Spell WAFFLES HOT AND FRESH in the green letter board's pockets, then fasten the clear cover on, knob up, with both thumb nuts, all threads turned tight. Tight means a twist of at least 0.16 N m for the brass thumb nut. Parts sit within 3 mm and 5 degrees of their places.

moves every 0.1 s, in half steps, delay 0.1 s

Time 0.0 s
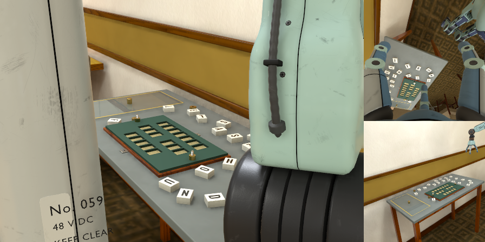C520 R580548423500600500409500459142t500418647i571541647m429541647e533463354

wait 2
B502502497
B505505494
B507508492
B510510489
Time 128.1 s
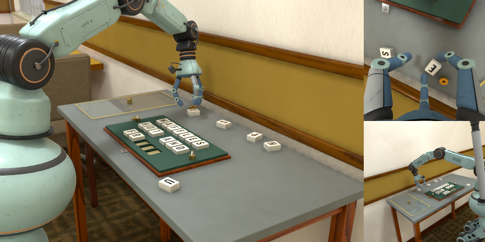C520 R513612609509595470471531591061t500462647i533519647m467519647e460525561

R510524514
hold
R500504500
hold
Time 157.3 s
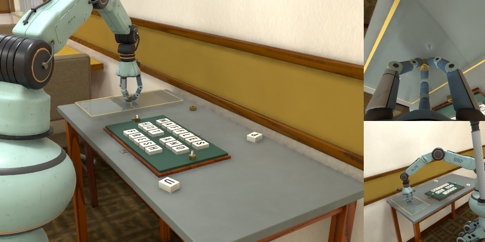C520 R450617646501600500567500426014t500486646i512507646m486509646e433513570

R511458467500518500500t500531478i464479465m537478466
R521468440499530502500
R530476417499540502500
R537482403499546502500
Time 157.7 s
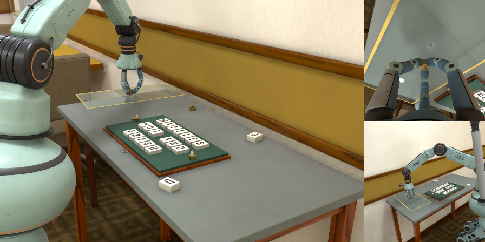C520 R452610639500600501557501418013t500487646i512507646m486509646e434505565

R537486398500546500500
R537490396498546499500
R537490396497544501500
R537492398499544502500
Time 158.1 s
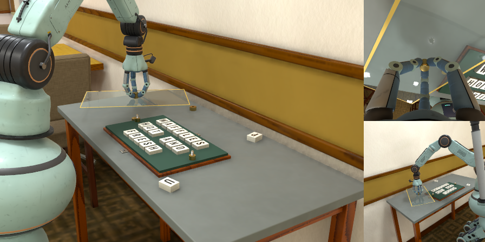C520 R461607614500600501522501402013t500487646i512507646m486509646e439488550

R538494397499544502500
R538494397499542502500
R537494398497542501500
R537496396497544501500
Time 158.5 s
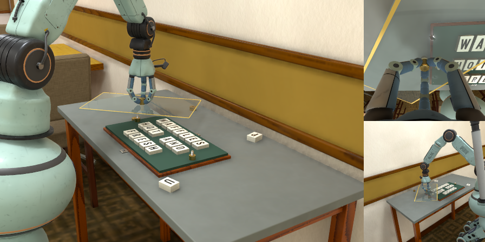C520 R470607592499600502489501401013t500487646i512507646m486509646e442480538

R537498396500544500500
R537498398500544500500
R538498397497544501500
R537498398497544501500t500530479m536477466
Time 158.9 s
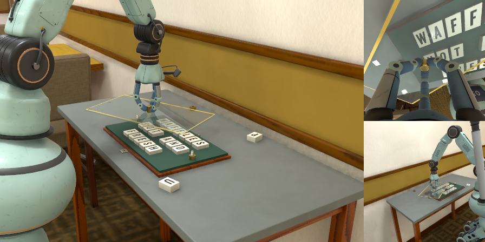C520 R478607569499600502457501410013t500487646i512507646m486509646e444475528

R537500398500546500500
R532502414500540500500
R523504432497532501500
R515504460498522499500
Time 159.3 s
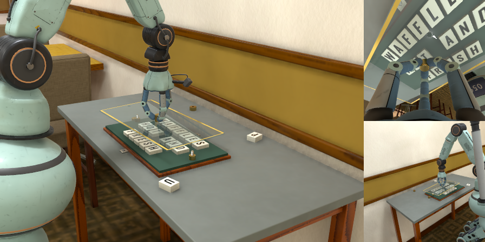C520 R485608549499600503431501428013t500487646i512508646m486509646e447473520

R508504479498512499500
R503502492
R501500498500502500500
R499498502500500500500
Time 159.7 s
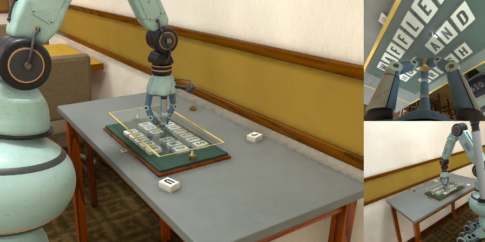C520 R487609545499600502425501434013t500487646i512507646m486509646e448473519

hold
hold
hold
R501498498500498500500
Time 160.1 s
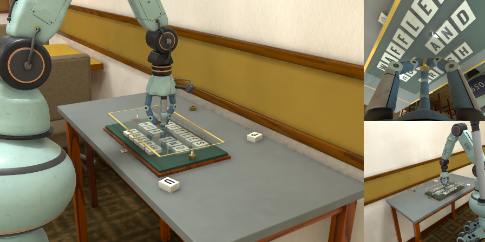C520 R487609545499600502425501434013t500487646i512507646m486509646e448473519

R503498499503494499500
R503500499
R500502500
R498504499
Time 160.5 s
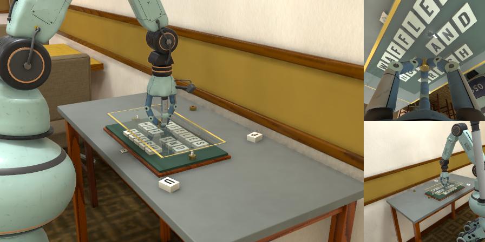C520 R487609545499600503427502432013t500487646i512507646m486509646e448474519

R500506500
R500506500500498500500
R500504500500496500500
R500502500500496500500
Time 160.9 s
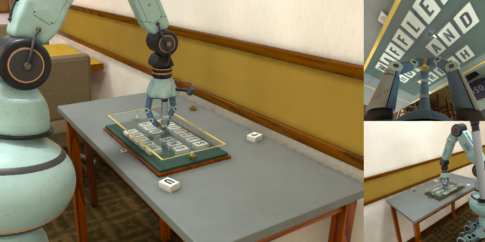C520 R487611545499600503428502431013t500487646i512507646m486509646e449475520

R500502500500496500500
R500502500t499530480i464478464m537477465
R500504500498502499500
R500504500
